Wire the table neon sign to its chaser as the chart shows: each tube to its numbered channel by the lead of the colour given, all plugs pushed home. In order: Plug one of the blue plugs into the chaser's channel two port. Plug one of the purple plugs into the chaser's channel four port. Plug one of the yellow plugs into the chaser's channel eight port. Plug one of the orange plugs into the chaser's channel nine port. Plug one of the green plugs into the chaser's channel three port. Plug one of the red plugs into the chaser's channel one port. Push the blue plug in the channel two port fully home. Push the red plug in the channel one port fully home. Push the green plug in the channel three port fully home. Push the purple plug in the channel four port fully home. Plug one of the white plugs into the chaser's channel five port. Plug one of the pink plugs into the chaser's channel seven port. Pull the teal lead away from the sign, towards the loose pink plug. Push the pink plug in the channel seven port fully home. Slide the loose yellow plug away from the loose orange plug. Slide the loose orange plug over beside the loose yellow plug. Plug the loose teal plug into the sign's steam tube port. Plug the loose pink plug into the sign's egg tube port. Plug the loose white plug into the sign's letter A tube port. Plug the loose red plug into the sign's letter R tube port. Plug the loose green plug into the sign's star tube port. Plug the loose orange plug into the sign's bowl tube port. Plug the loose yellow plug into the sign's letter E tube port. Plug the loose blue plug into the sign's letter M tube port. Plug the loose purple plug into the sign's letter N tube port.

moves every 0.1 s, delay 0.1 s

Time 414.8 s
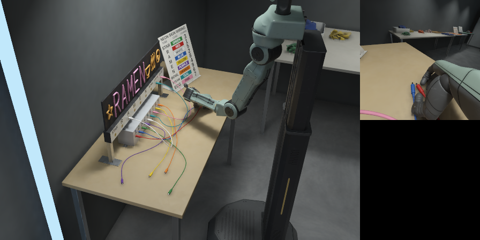C536 R538865791488587547595497531015t522533628i523580631m508553589r486549579e576801691

hold
Rt500499501
Rt500503501i501496500
Rt500504501i501495500
Ri501495500
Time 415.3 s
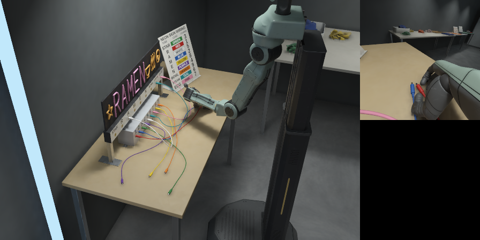C536 R538865791488587547595497531014t523533628i523580631m508553589r486549579e576802691

Rt499503500i500495500
Rt499502500i500495500
Rt499502500i500495500
Rt499502500i501495500
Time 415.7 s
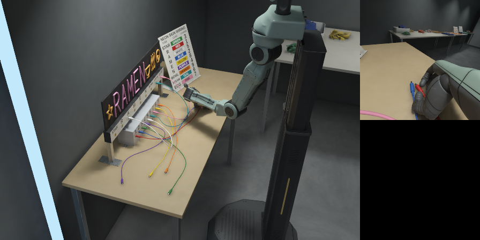C536 R537865791488587547595497531007t523537628i524573631m508553589r486549579e576802691

Rt499503500i501494499
Rt499498500i501494499
Rt499501500i500498499
Rt500504499i501496498m500500498r500500498
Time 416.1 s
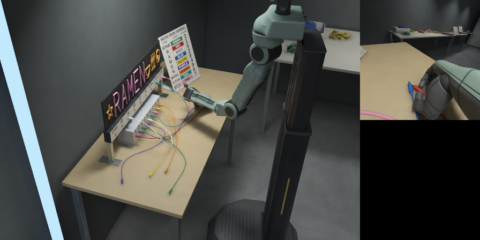C536 R538865791488587547595497531002t523538628i525567631m508553589r486549579e576802691

Rt500507498i501494497m500500496r500500496
Rt500507498i501494497
Rt500507498i501494497m500500496r500500497
Rt500507498i501494497m500500496r500500497
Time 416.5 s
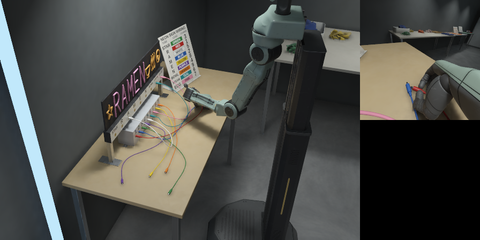C536 R538865791488587547595497531000t523540627i525565630m508553586r486549576e576802691

Ri501493497m500500496r500500497
Rm500500496r500501497
R501500500m500500496r500501497
R501498499
